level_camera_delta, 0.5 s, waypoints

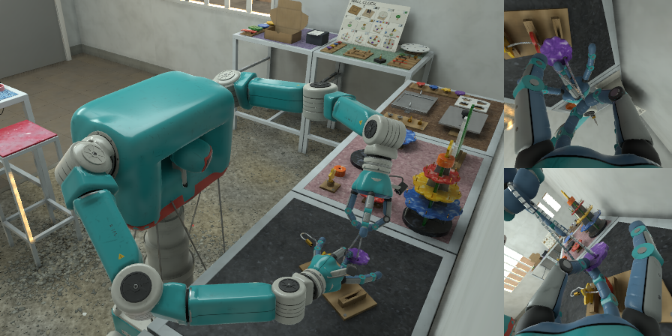R 244 686 721, 71 11 70, -8 99 -8, 0, tips 0 -5 122, 76 0 121, 0 8 122, -75 0 122. L 259 591 705, -18 82 -54, 94 -1 -33, 0, tips 0 4 112, 75 0 121, 0 -4 113, -75 0 122. Base. Camera 817, 2 53 85, 100 -3 0

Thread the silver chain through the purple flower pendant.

R500489500500500500499t500514490i500500500m500480485r500500500 L500500500500500501500t500493494i500500500m500511492r500500500 B499500500
